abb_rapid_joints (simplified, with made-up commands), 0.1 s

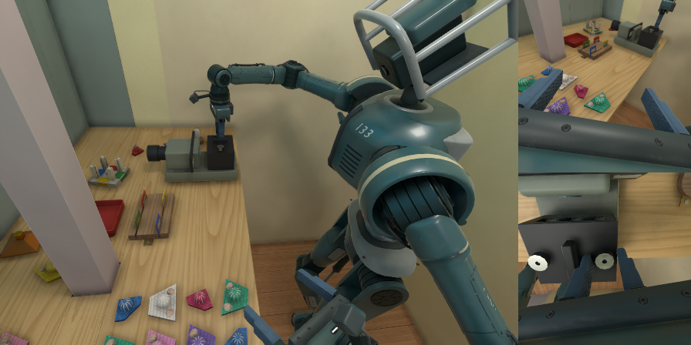R joints 90 44 -85 87 89 -96 -164, 521 -241 1063, 1 -1 -100, 45 -89 2, 34. L joints -44 29 69 130 124 -75 120, 267 373 1124, 71 -65 -26, -69 -72 -9, 110. Torso joints 464. Base. Camera 301 613 1547, 6 -80 -60, -99 -13 7
T_ROB_R: MoveAbsJ [90.4,43.6,-84.8,87.0,89.0,-95.7,-163.6], v10, fine, tool0;
T_ROB_R: g_MoveTo 34.1;
T_ROB_L: MoveAbsJ [-43.5,28.9,69.4,130.0,124.3,-75.1,120.0], v10, fine, tool0;
T_ROB_L: g_MoveTo 110.0;
Set_torso [463.5];
Set_base [0.0,0.0,0.0];

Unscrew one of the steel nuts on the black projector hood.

T_ROB_R: MoveAbsJ [89.6,43.7,-83.7,87.3,88.4,-96.1,-138.5], v50, fine, tool0;
